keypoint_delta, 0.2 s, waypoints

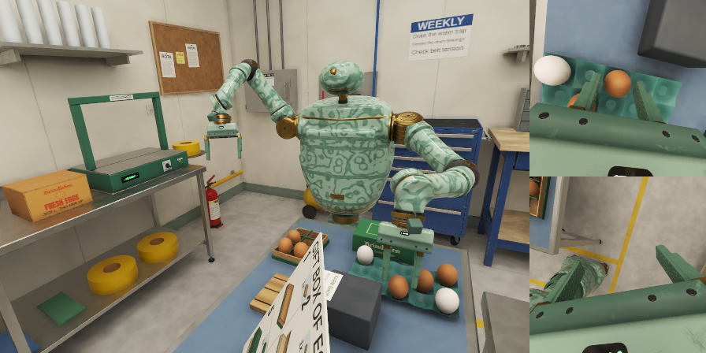R -172 255 1057, -1 94 -33, -100 0 5, 110. L 283 445 552, -18 94 -30, -86 0 51, 50. Base. Camera 501, -2 31 95, 100 6 0

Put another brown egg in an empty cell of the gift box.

R500500500 L501507500499499500499499500 B500500500
